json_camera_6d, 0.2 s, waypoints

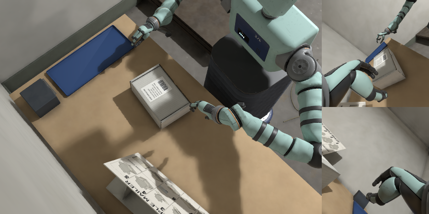R -116 -277 1518, -59 78 19, -33 -2 -94, 11, tips 12 23 104, 13 57 105, 5 37 62. L 154 23 1326, -15 31 94, 80 59 -6, 44, tips 13 -11 105, 18 -68 105, 3 -68 105. Base. Camera 2194, 1 -40 -92
{"right": {"position": [-0.116, -0.277, 1.518], "rotation": [0.732, 0.624, -0.273, -0.335, -0.019, -0.942], "gripper": 0.011, "thumb": [0.012, 0.023, 0.104], "index": [0.013, 0.057, 0.105], "middle": [0.005, 0.037, 0.062]}, "left": {"position": [0.154, 0.023, 1.326], "rotation": [0.574, -0.747, 0.336, 0.805, 0.591, -0.063], "gripper": 0.044, "thumb": [0.013, -0.011, 0.105], "index": [0.018, -0.068, 0.105], "middle": [0.003, -0.068, 0.105]}, "base": [0.000, 0.000, 0.000]}

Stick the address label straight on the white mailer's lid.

{"done": true}
